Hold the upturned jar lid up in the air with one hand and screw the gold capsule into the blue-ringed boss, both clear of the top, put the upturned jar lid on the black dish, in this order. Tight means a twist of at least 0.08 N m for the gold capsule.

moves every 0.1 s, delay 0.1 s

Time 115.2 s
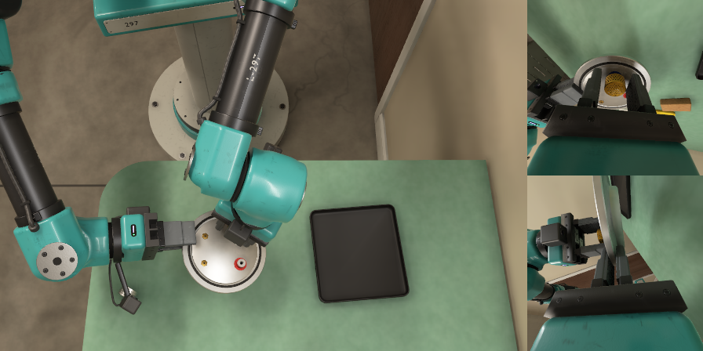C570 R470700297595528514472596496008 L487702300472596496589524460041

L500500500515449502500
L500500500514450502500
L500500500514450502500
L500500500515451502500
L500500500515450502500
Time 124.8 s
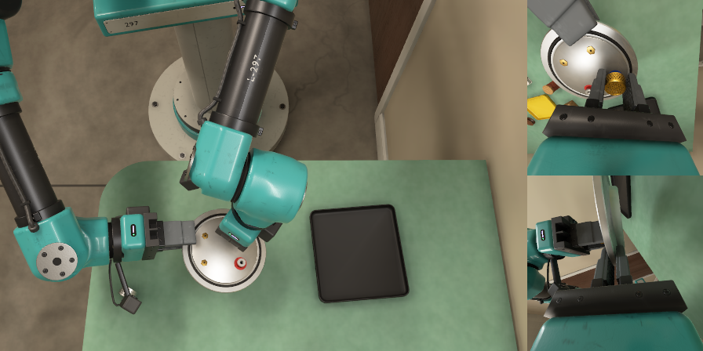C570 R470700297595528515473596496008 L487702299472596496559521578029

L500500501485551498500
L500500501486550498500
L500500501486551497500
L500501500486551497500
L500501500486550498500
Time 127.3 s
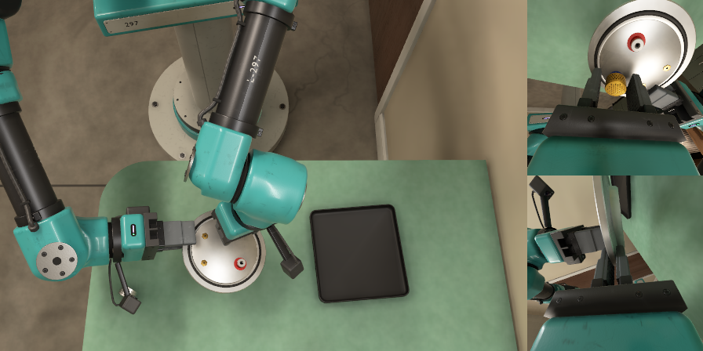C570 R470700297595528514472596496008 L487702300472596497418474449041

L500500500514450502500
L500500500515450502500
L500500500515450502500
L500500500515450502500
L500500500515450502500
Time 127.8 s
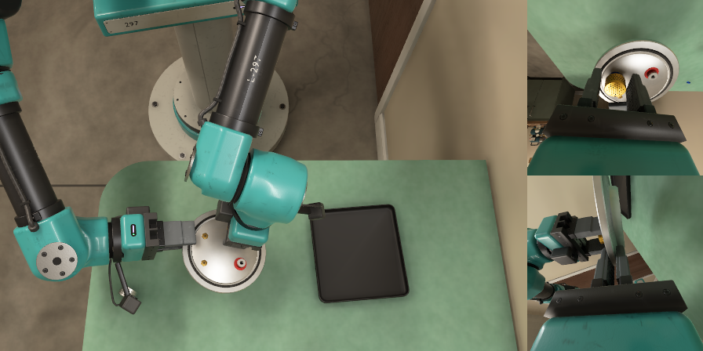C570 R470700297595528514472596496008 L487702300472596496498495400041

L500500500515450502500
L500500500515450501500
L500500500515449502500
L500500500514450502500
L500499501515450502500
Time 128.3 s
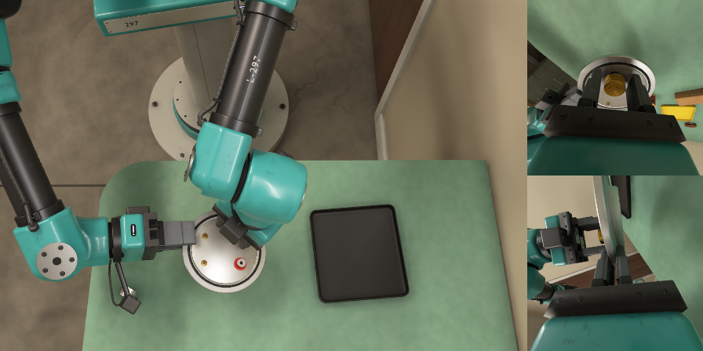C570 R470700297595528514472596496008 L487703300472596496580521443041

L499500501515451502500
L500500500515450502500
L500500500515450502500
L500500500515450502500
L500500500515449502500
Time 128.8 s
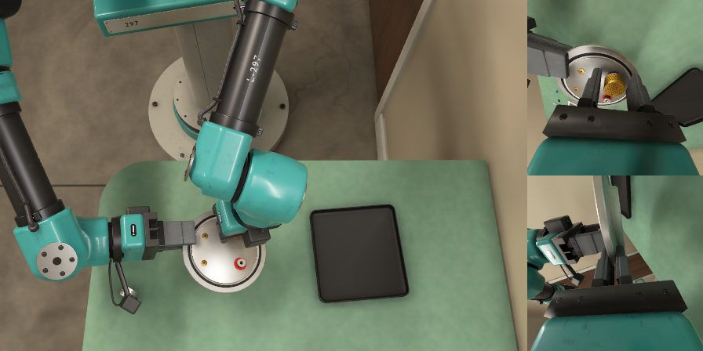C570 R470700297595528514472596496008 L487702300472596497589527538041

L500500500514450502500
L500500500515449502500
L500500500515450502500
L500500500515450502500
L500500500515450502500
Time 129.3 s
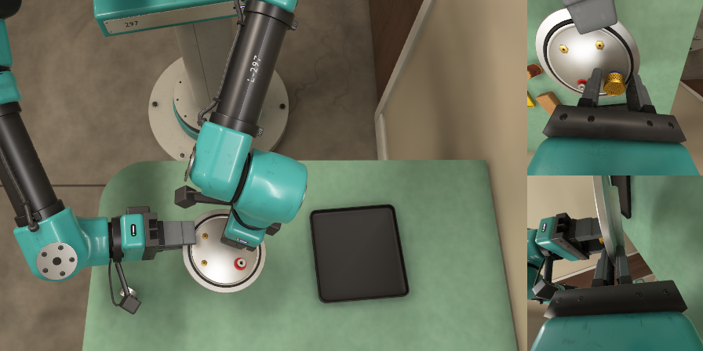C570 R470700297595528514472596496008 L487702300472596496518509598041

L500500500515449501500
L500500500515449501500
L500500500515449502493
L500500500515449502500
L500500500513456502500
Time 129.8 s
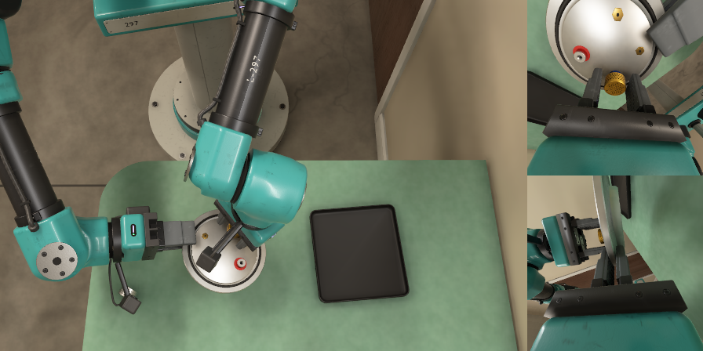C570 R470700297595528514472596496008 L487703300472596497430482569035

L500500500507475501493
hold
L500500500500499500493
hold
hold
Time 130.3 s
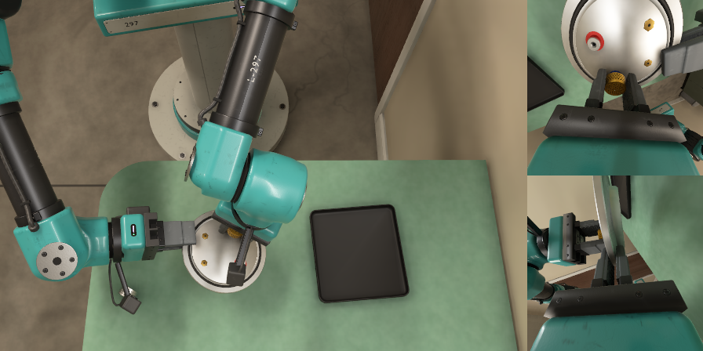C570 R470700297595528514472596496008 L486703300472596496412476541029

L500500500494522499500
L500500500487543498500
L500500500485550498500
L500500500486549498500
L500500500485550498500
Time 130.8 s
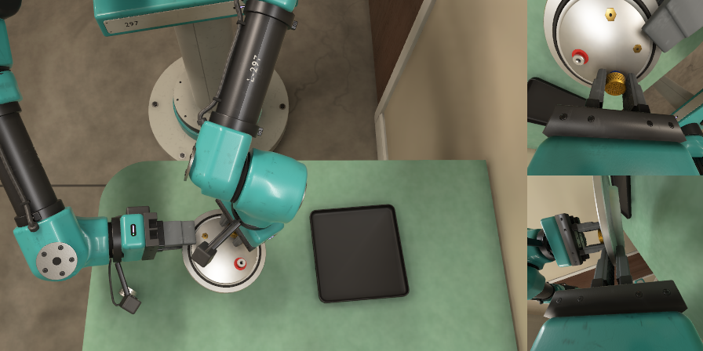C570 R470700297595528514473596496008 L487703300472596496452490587029

L500500500486550498500
L500500500486550498500
L500500501485551498500
L500500501486550498500
L500500500486551498500
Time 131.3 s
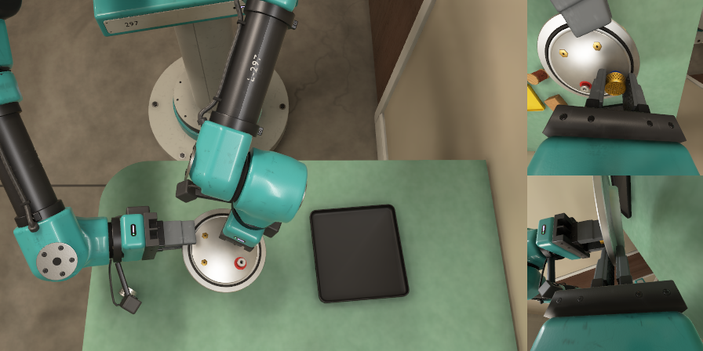C570 R470700297595528515473596496008 L487702300472596496543517589029

L500500500486551498500
L500500501486550498500
L500500501486550498500
L500500501485551497500
L500500500485550497500
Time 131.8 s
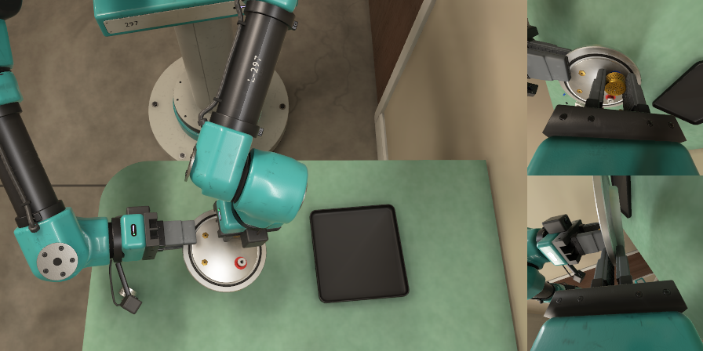C570 R470700297595527515473596496008 L486702300471596496594529519029

L500500500486551498500
L500501501486551498500
L501500501485550497500
L501500500485551497500
L501500500485551498500
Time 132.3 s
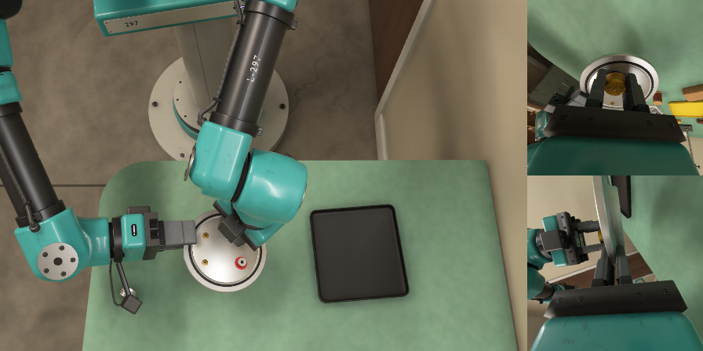C570 R470700297595528515473596496008 L486702300472596496560514421029

L500500500485550498500
L501500501485550497500
L501500501485550498500
L501500500486550498500
L501500500485551497500
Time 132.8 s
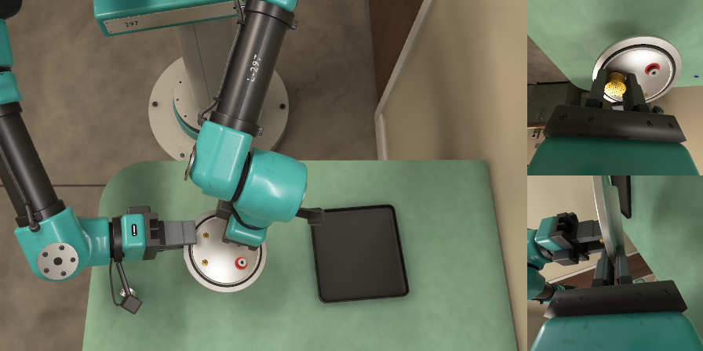C570 R470700297595528514473596496008 L486703300471596496470487405029

L500500500485550498500
L501500500485551498500
L501501500486550497500
L501500500486550497512
L500500500489537498500
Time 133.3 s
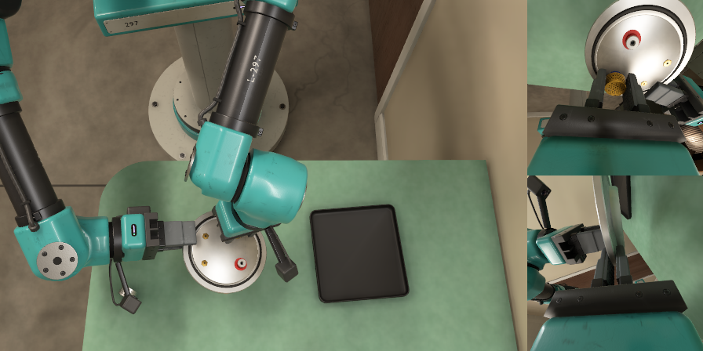C570 R470700297595528514473596496008 L487703300472596496407472476030

L500500500495516499500
L500500500502493500500
L500500500509471501500
L500500500512459502500
L500500500513456502500
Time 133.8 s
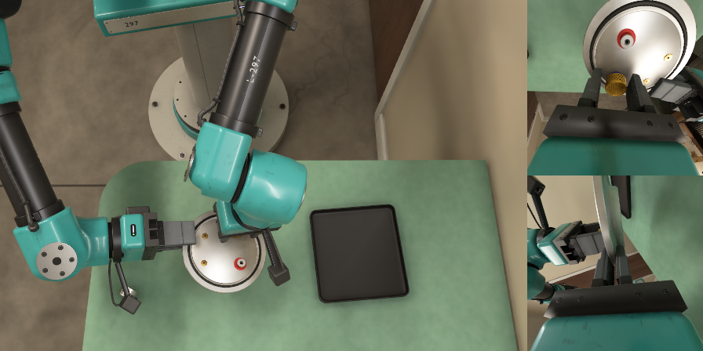C570 R470700297595528514472596496008 L487703300472596496408472471041

L500499500513456502500
L500500500513456501500
L500500500513456501500
L499500500513455502500
L500500500513457502500
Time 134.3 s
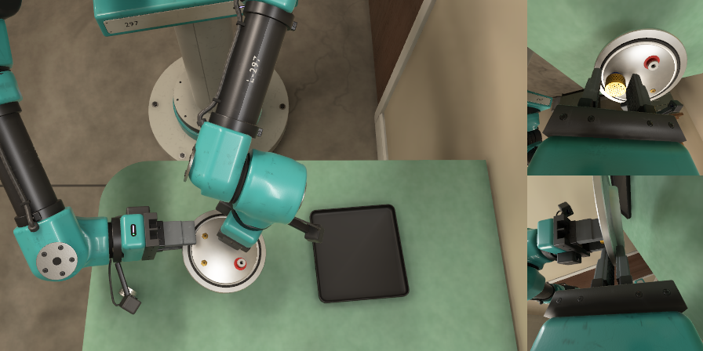C570 R470700297595528514472596496008 L487703300472596496464486408041

L500500501513456502493
L500500500513456501500
L500499500513457501493
L500501500509468501500
L500500500504485501493
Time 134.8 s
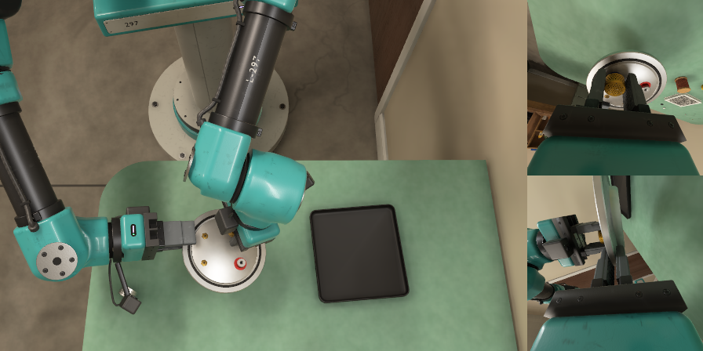C570 R470700297595528514472596496008 L487703300472596496542509410030

hold
hold
L500500500497511500500
L500500500494521499500
L500500500493525499500
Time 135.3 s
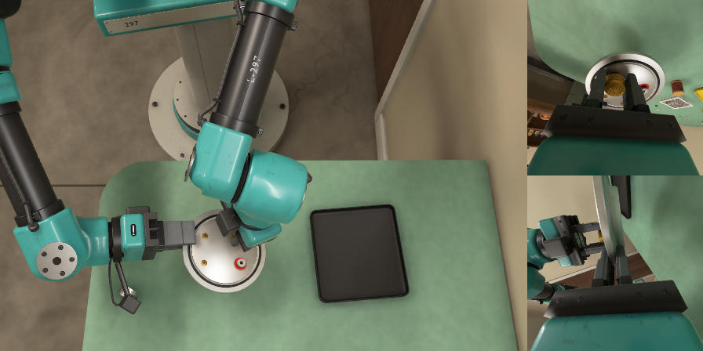C570 R470700297595528514472596496008 L487703300472596496543509410029

L499500500493524499500
L499500500495516500504
L500500501498506500500
hold
L500500500
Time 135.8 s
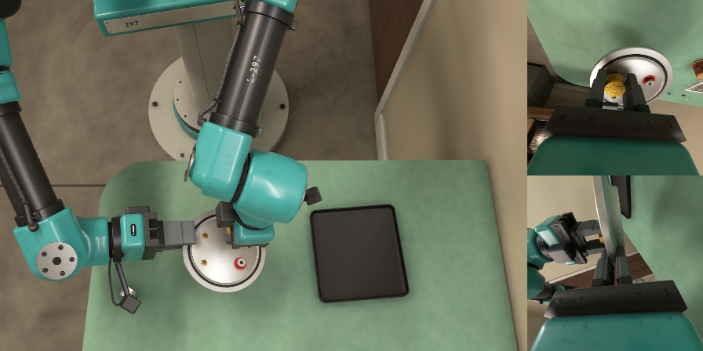C570 R470700297595528514473596496008 L487703300472596496513500401029

L500500500500500500504
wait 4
L500500500500500500540
L500500500500500500540
L500500500500500500540
L500500500500500500540
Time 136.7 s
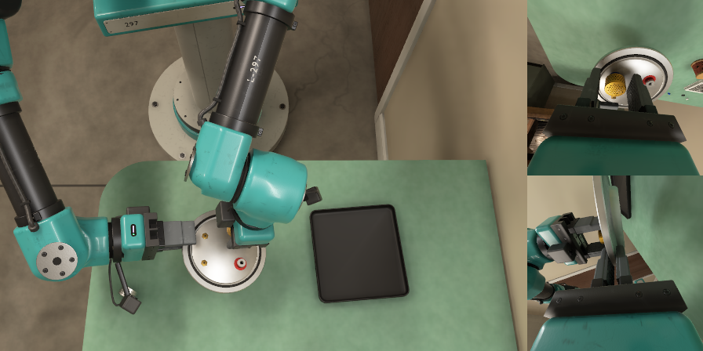C570 R470700297595528514472596496008 L487703300472596496513500401044

L500500500500500500540
L500500500500500500532
hold
hold
hold
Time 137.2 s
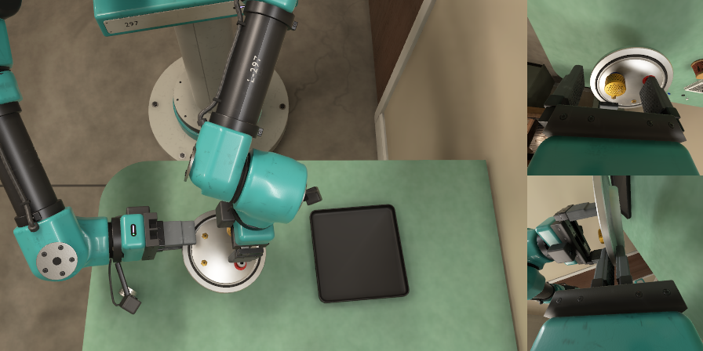C570 R470700297595528514472596496008 L487703300472596496513500401093

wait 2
L500499500
L501495500
L503489501
R501499500 L509482502
R504499500 L516476505501498500500
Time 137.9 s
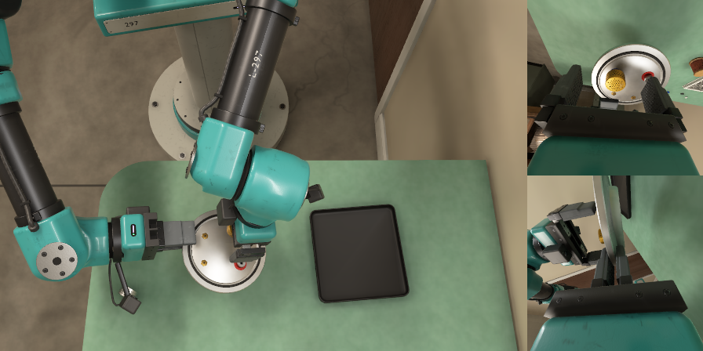C570 R470700297595528514472596496008 L487700300472596496513500401094

R512499499499502498500 L527473510501496500500
R522499499499504498500 L540473515502493500500
R534500499499505498500 L549475519503491500500
R544500499499507498500 L553476521503490501500
R548500500499508498500 L553477522503490501500
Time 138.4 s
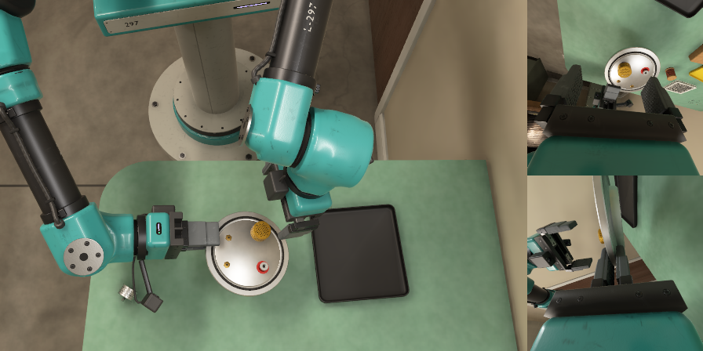C570 R480700297596527509474596496008 L505686306472596496523503403094

R550501501499508499500 L555477522503490500500
R550502502499508499500 L555477522504490500500
R550502505499508499500 L556477522503490500500
R548503507500508500500 L550479520503491500500
R547503509501509501500 L541483517503493500500
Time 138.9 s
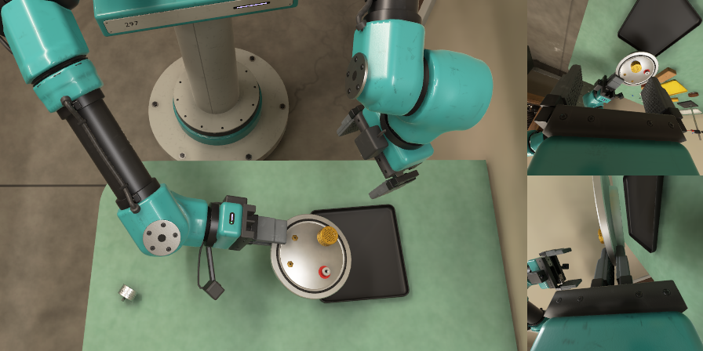C570 R509702298596526493474597500008 L538673319472596496542508410094

R547505511501509501500 L530488512502495500500
R545507512501508501500 L516493506501497500500
R537511511501507502500 L506497502
R526513509500505501500
R514515506500503500500
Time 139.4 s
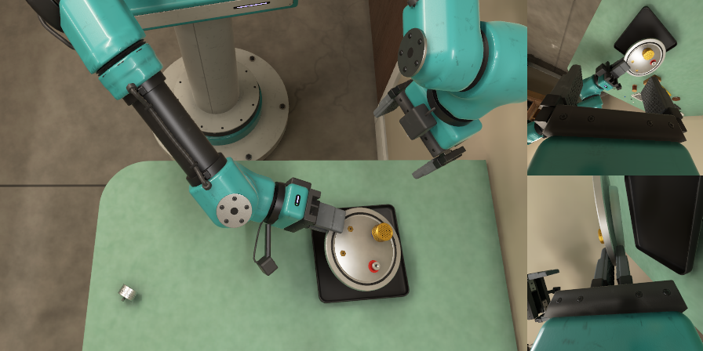C570 R532706304593530479470595507008 L549668324472596496548511413094

R505512502
R501508500
R499504499
R500501500
hold
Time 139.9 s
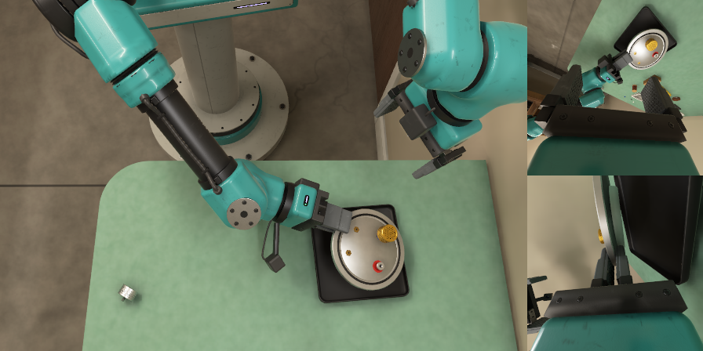C570 R534712304592531478470595508008 L549668324472596497548511413094

R500499500
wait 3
R500501500
R500504501
R499508501
R499509501
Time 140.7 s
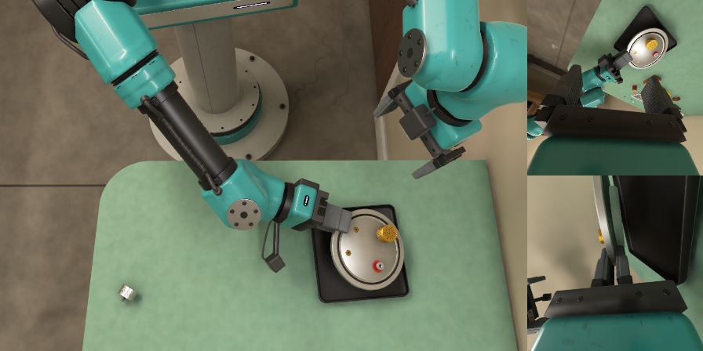C570 R534713305592531478470595507008 L548668324472596497548511413094

R500509500
R500508500500500500510
R500506500500500501503
R500502500500500501509
R500501500500500502500
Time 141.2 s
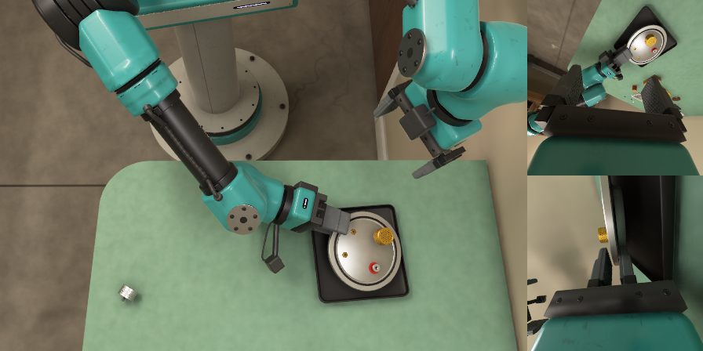C570 R534717305592531478469595508018 L548668324472596497548511413094

R500500500500500503512
R501499500501500505500
R502499500502500507515
R502499499502500509500
R502500499502500510515
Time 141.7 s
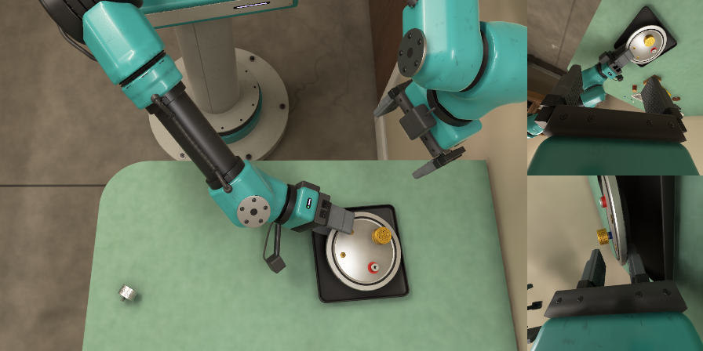C570 R535717305590539478462592509040 L548668324472596497548511413094

R503501499502500511500
R503502499503500513515
R504502499503500514500
R505502498503501514512
R504502499502501513500
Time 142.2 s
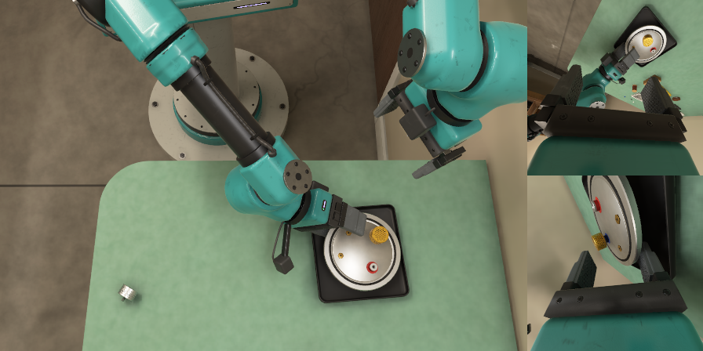C570 R536718305579559482443581514068 L548668324472596497548511413094

R501502500502500511500
R497502501501500508500
R494502501
R494500502500500501500
R495500501
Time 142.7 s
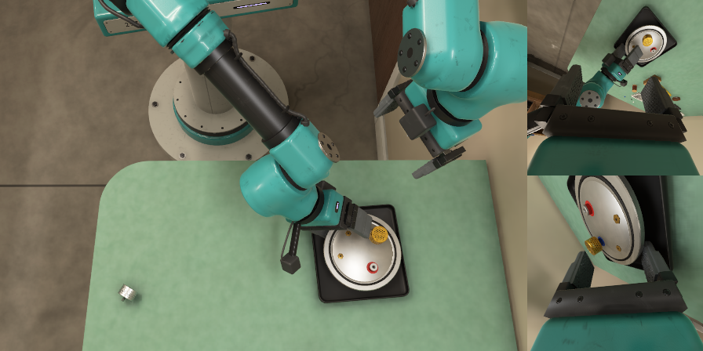C570 R535719305568572484430570516077 L548668324472596497548511413094

R497500501
hold
hold
hold
R498497500
R496494501
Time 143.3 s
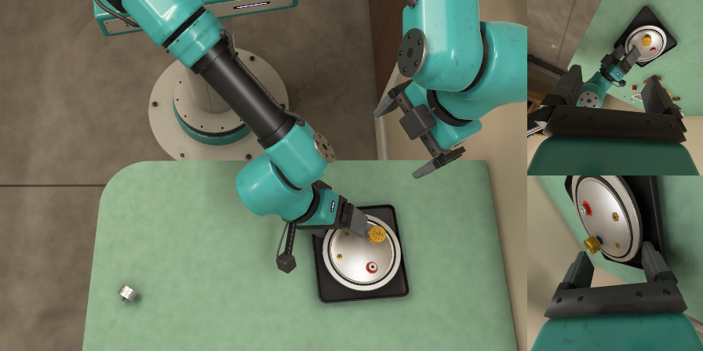C570 R534720305568572484430570516077 L548668324472596497548511413094

R492487504
R489480507
R486471510
R485466513500500500518
R484463517
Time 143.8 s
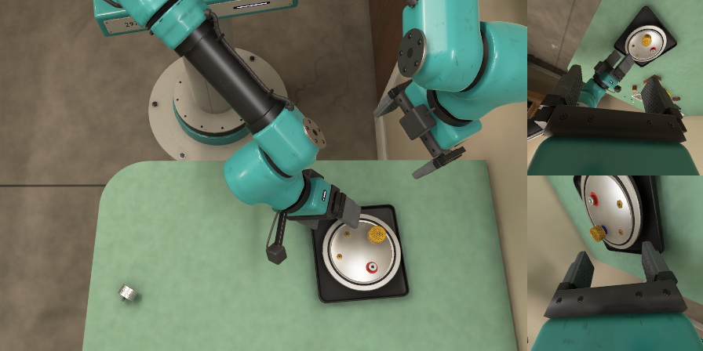C570 R529711308568572484430570517076 L549668324472596497548511413094

R485466519
R488472518
R491482515
R495490509
R498495504
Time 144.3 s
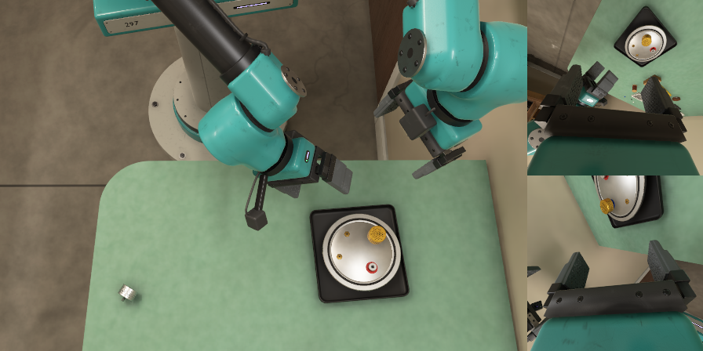C570 R522694317568572483430570516094 L549668324472596497548511413094

hold
hold
hold
hold
hold
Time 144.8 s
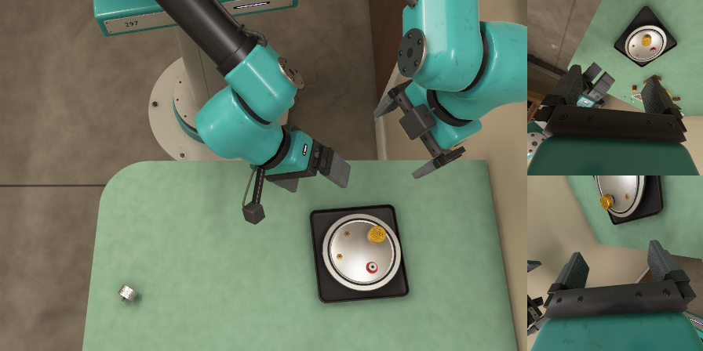C570 R521693318568572484430570516094 L548668324472596497548511413094

hold
hold
hold
hold
hold
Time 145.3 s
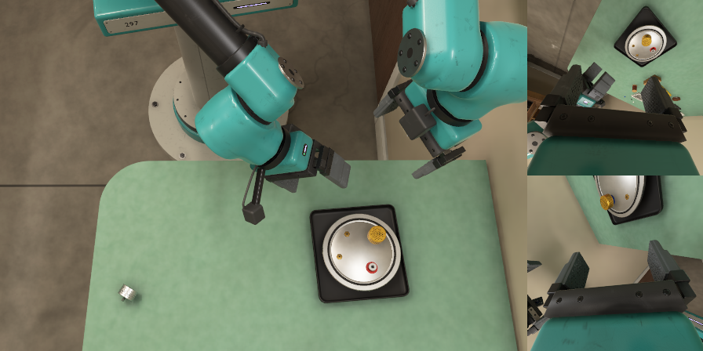C570 R521693318568572484430570516094 L548668324472596497548511413094

done
